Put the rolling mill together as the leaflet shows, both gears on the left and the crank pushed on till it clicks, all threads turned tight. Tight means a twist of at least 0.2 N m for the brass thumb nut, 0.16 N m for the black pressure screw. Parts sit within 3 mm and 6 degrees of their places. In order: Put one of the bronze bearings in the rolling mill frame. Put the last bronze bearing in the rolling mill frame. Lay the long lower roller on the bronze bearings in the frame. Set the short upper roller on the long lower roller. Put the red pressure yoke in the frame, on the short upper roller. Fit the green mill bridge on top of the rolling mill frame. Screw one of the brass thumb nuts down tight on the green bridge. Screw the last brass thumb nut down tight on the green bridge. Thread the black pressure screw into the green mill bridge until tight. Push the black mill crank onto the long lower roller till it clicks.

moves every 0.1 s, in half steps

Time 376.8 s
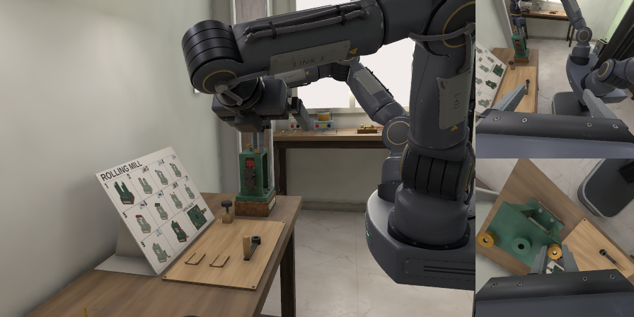C512 R518563575500600499548500412025e595491581 L518523417539547580590498457110e572483382

hold
hold
hold
hold
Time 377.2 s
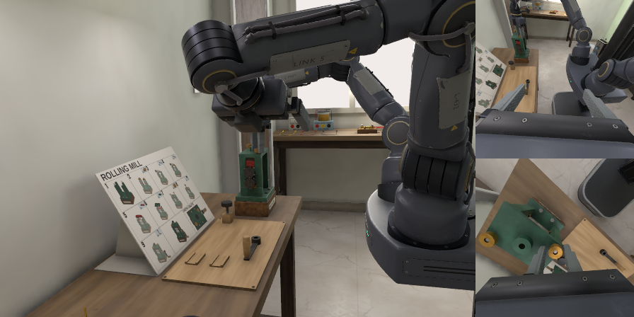C512 R517563575500600499548500412033e595491581 L518523417539547579590498457110e572483382

R503500499500498500500
R503500499500470500500
R501500498500428500500
R501500498500402500500
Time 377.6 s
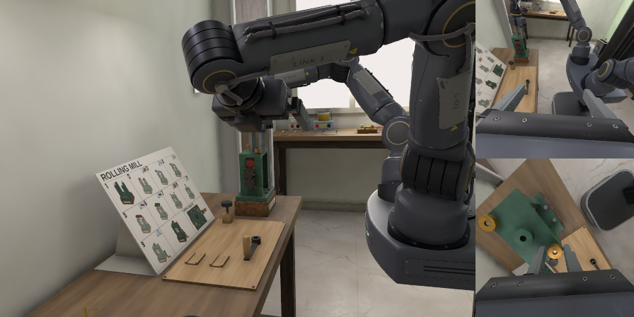C512 R517563575500600499575499434033e595492582 L518523417539547580590498457110e572483382

R503500499500394500500
R503500499500396500500
R502500501500394500500e498524520
R502498501499396502500
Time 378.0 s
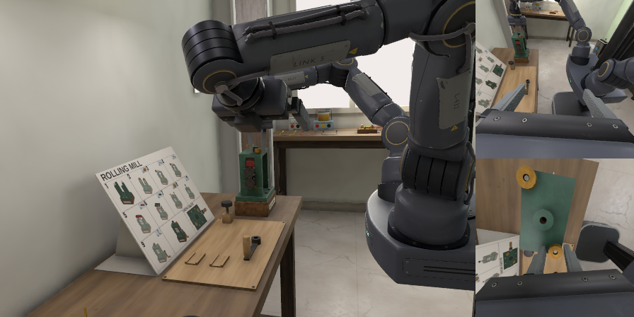C512 R517564575501600499600499506033e594496585 L518523417539547580590498457110e572483382

R503498502500394500500
R503498499500394500500
R503500499500396500500
R502500501499396502500e499524518
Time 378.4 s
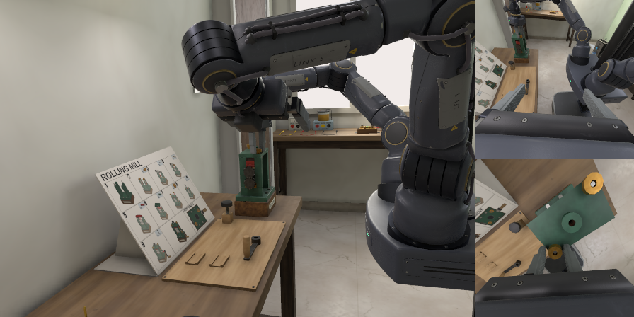C512 R517564575501600500566500575033e594500588 L518523417539547580590498457110e572483382

R502500501499394502500
R502498501502394501500
R501498498502396501500
R503498499500396500500
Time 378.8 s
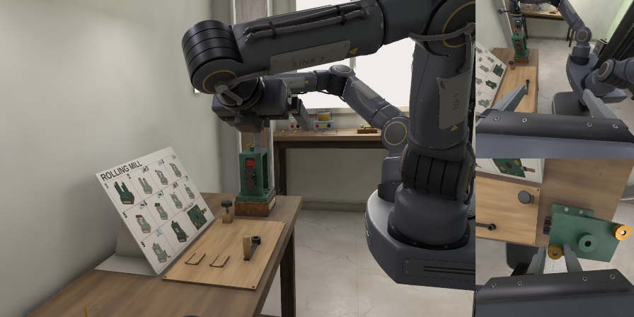C512 R517564575500600500493500600033e594504591 L518523417539547580590498457110e572483382

R502500501500396500500e494528515
R502500501500396500500
R503500499500396500500
R503498499500392500500
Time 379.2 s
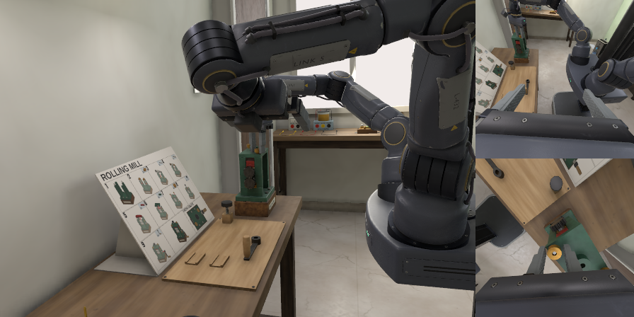C512 R517564575500600500425500567033e593509594 L518523417539547579590498457110e572483382

R503498499500396500500
R502498501499394502500
R502500501500394500500e494528510
R502500501500394500500
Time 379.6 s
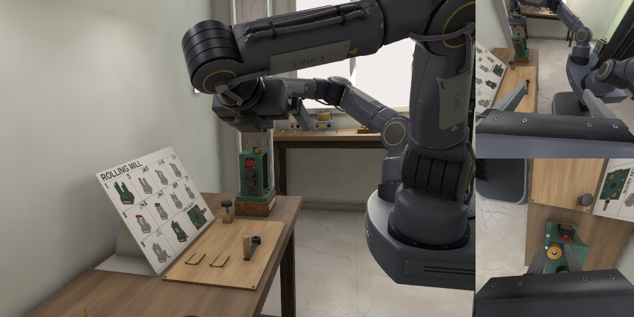C512 R517564575500600500400499493033e593514596 L518523417539547579590498458110e572483382

R501500498500398500500
R503498499500428500500
R503498499500466500500
hold
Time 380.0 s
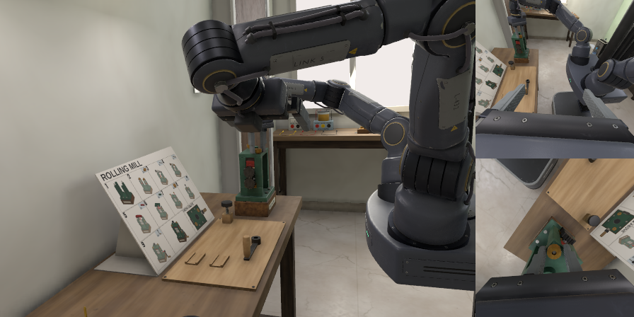C512 R517564575500600500412499452033e592516597 L518523417539547579590498457110e572483382

R502498501500500500486
hold
R503500499
hold
hold
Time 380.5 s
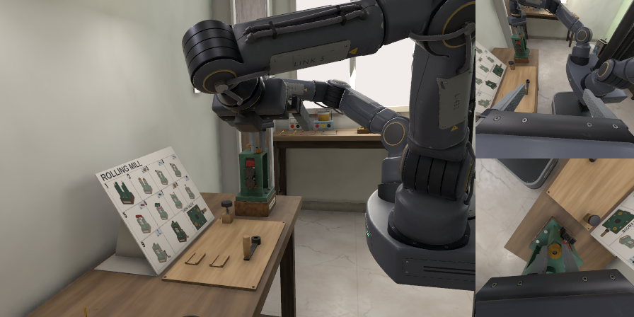C512 R517564575500600500412500452025e592516597 L518523417539547579590498457110e572483382

hold
hold
R501500498500530500490
R501500498500572500500
R501500498500598500500e503486495
